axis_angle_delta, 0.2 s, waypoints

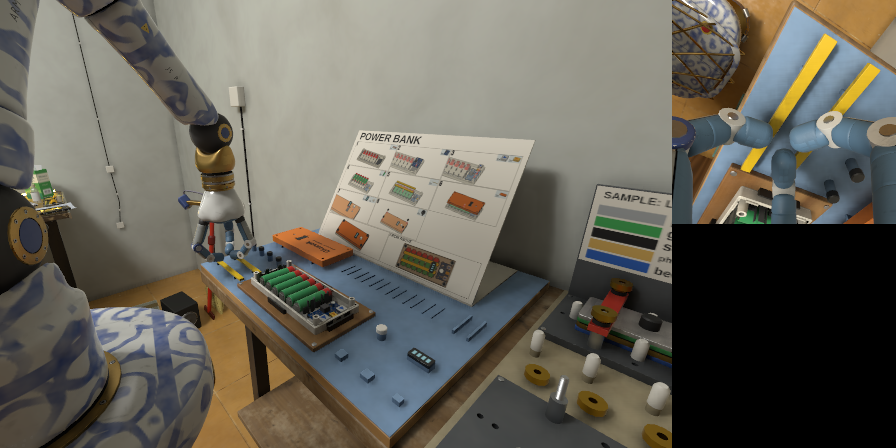R 318 287 895, 1 0 -100, 98 17 1, 14, tips 0 -18 131, 12 7 129, -12 7 129. Base. Camera 197 -349 1184, 48 81 -33, 86 -51 -1

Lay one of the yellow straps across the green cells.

position: -0.2 0.1 -0.3; rotation: 0.38 0.91 0.15 0.3; gripper: 2.5; thumb: 0.0 -0.3 0.2; index: 0.6 0.4 0.3; middle: -0.6 0.4 0.3
base: 0.0 0.0 0.0
